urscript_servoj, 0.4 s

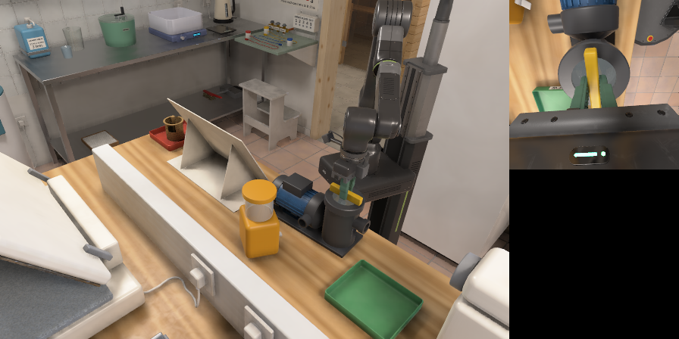R joints -56 24 88 0 68 -59, 362 331 183, 0 0 -100, -91 -42 0, 15. Torso joints 472. Base. Camera 918 1028 854, -30 -76 -57, -93 37 0
servoj([-0.9761, 0.4111, 1.5391, 0.0009, 1.1908, -1.0314])
rq_move(219)
set_torso([0.472])
set_base([0.000, 0.000, 0.0000])

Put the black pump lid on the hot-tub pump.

servoj([-0.9755, 0.4175, 1.5459, 0.0029, 1.1772, -1.0317])
rq_move(255)
set_base([0.000, 0.000, 0.0001])
